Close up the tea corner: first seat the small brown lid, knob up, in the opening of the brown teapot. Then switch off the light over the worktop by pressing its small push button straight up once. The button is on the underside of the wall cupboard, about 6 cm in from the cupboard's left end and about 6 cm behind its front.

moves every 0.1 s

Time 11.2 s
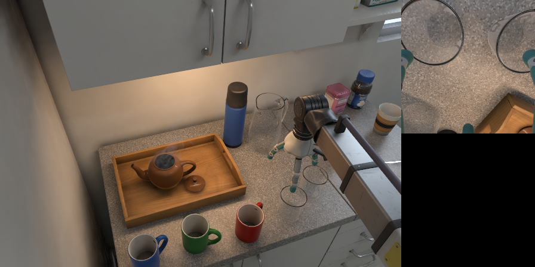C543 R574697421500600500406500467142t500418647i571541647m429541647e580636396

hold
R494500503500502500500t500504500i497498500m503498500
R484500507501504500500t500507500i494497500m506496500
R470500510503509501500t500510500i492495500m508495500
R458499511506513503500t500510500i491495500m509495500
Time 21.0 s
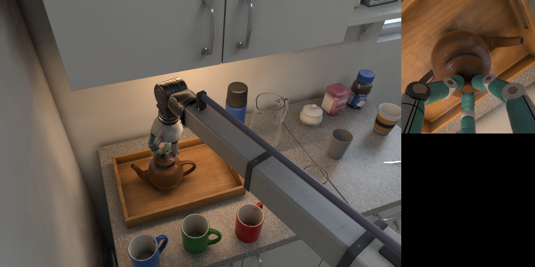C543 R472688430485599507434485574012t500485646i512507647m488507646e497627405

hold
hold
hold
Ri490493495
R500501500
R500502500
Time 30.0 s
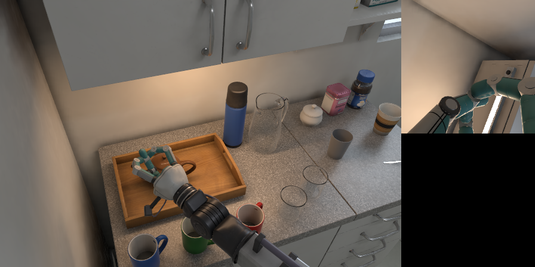C543 R462657396428486568510401490016t500516639i515506622m485505621e525665337

Rt500490505i500503490m501502487
Rt500492503i503502497m498502496
Ri502501497
R497496503501500502500
R491490508504500504500
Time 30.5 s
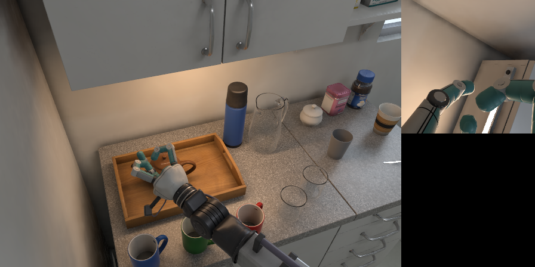C543 R462656396428485568511401490009t500500647i517509609m484510608e524665337

R483481515507500507500
R476474522509500509500
R473470526511500511500
R472468526511500512500
R472468526512500513500
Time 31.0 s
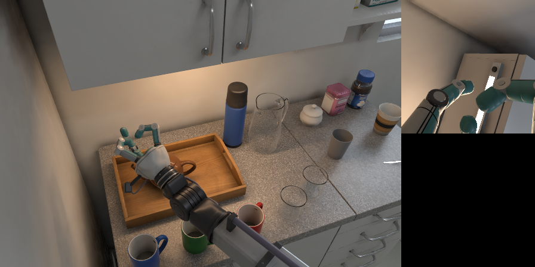C543 R450643407432464564526407475009t500500647i517509609m483510608e510665350

R472468526512500513500
R472469526512500513500
R473469525512499513500
R477472521511499511500
R482477517510500510500
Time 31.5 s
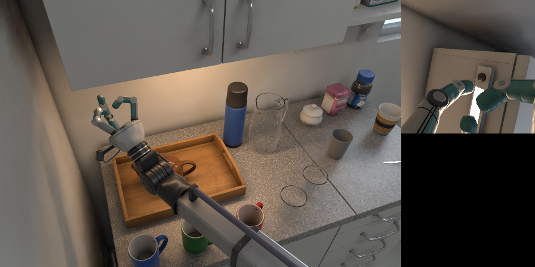C543 R436627419443437553546422457009t500500647i517509609m483510608e490665370

R488482511508500508500
R492488508506500506500
R497492504503500504500
hold
hold
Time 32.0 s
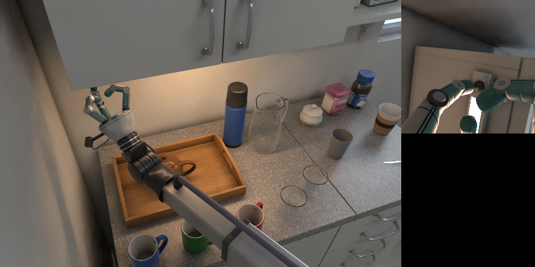C543 R432621423450428547553431451009t500500647i517509609m483510608e482665377

hold
hold
R500499500501500500500
R501496499502500501500
R501495499502500502500
R500495500502500502500
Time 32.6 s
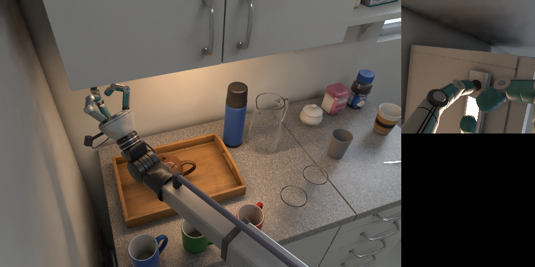C543 R433620422451426546554433449009t500500647i517509609m483510608e482665377

R500495500502500502500
R500495500502500502500
R500496500502500502500
R499497501502500502500
R500496501502500502500
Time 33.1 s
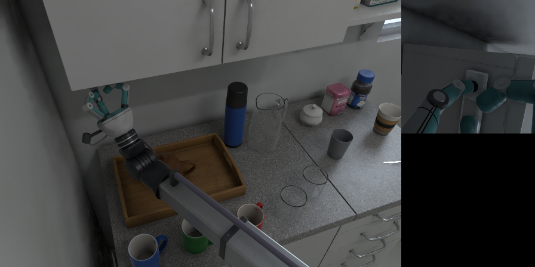C543 R433618423454423543556437447009t500500647i517509609m483510608e480665379

R500496500502500502500
R501500500500500500500
R501500499499500499500
Rt500501500
R499500501t500502499
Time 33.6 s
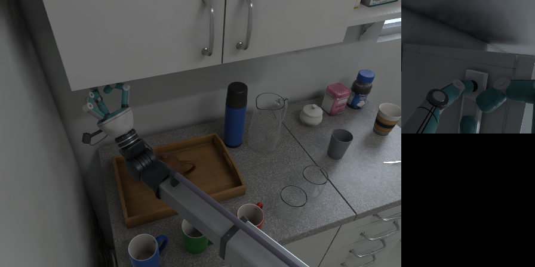C543 R433618422453423543556436447010t500500647i517509609m483510608e480665379

hold
hold
R500505500497500497500
R501510500495500494500
R501512499494500493500
R500512500494500494500
